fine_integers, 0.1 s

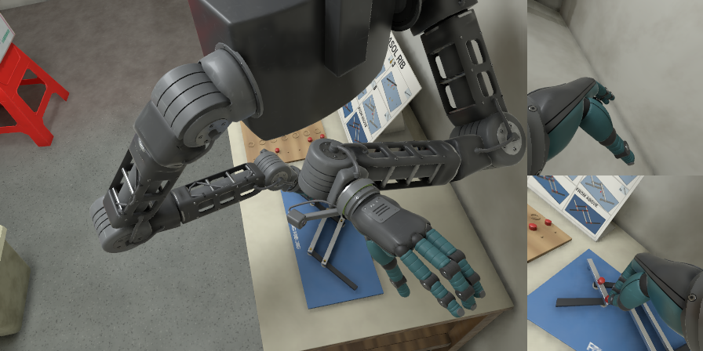R 19 -4 52, 0 2 -100, 33 94 1, 0, tips 15 40 124, 17 50 125, 6 44 68, -10 42 60. L 446 -154 505, 84 0 -55, -55 0 -84, 96, tips 15 12 123, 21 -106 124, 4 -106 125, -13 -107 122. Base. Camera 507 -376 1048, -52 25 -82, 56 82 -11
1938,-391,5160,-5255,-30917,-238,0,1472,4036,12397,1733,5045,12525,593,4369,6807,-992,4154,6021,44611,-15426,50506,-16180,16282,-8783,9600,1505,1198,12309,2111,-10566,12424,398,-10619,12530,-1255,-10691,12154,0,0,0

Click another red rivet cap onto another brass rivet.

1887,-913,4060,-5244,-30937,-95,0,1561,5212,12018,1870,3916,12048,693,4342,6551,-991,4229,5766,44608,-15428,50494,-16182,16282,-8779,9600,1503,1198,12309,2112,-10566,12424,398,-10619,12530,-1257,-10691,12154,2,-1,0
